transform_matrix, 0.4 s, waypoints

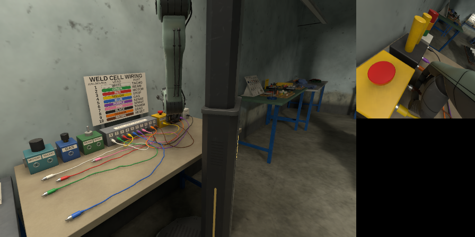R 323 -460 31, 21 19 -96, -36 -90 -26, 2, tips 24 41 128, 24 69 130, 8 54 76, -14 52 67. Base. Camera -198 664 458, 36 -88 -30, -93 -37 -3
matrix: 0.910 -0.361 0.206 0.323 -0.400 -0.896 0.194 -0.460 0.114 -0.258 -0.959 0.031; gripper: 0.002; thumb: 0.024 0.041 0.128; index: 0.024 0.069 0.130; middle: 0.008 0.054 0.076; ring: -0.014 0.052 0.067
base: 0.000 0.000 0.000

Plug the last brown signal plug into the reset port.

matrix: 0.890 -0.405 0.207 0.331 -0.443 -0.876 0.189 -0.463 0.105 -0.260 -0.960 0.032; gripper: 0.000; thumb: 0.025 0.049 0.125; index: 0.026 0.061 0.127; middle: 0.008 0.055 0.075; ring: -0.014 0.052 0.068
